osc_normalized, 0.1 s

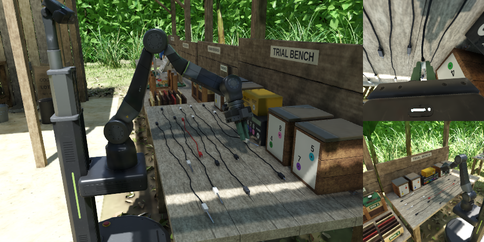R 579 -241 82, 15 -39 -91, 93 36 0, 12. Base. Camera 152 -1291 512, 15 94 -30, 99 -17 -3

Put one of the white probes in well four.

[-0.019, -0.016, 0.000, 0.000, -0.001, 0.188, 1.00, 0.000, 0.000, 0.000]
